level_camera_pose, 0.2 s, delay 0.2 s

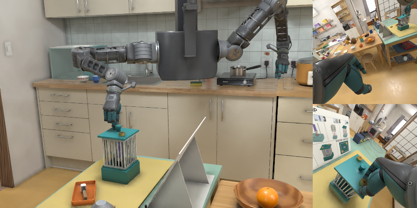R -192 414 1358, 0 100 1, -17 1 -99, 13, tips 15 26 125, 16 65 126, 7 43 74, -10 40 66. L 707 313 1917, -17 98 1, 9 0 100, 23, tips 15 -20 124, 15 -73 125, 7 -43 74, -10 -40 66. Base. Camera 644, -1 23 97, 100 3 0
R452604589500600501483501401013t500500500i500500500m500500500r500500500 L677578729483598501509500600023t500500500i500500500m500500500r500500500 B500500500

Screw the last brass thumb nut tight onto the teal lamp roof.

R452604589500600501451501413000t501511498i501492498m500500497r500500497 Li500500499r499500500
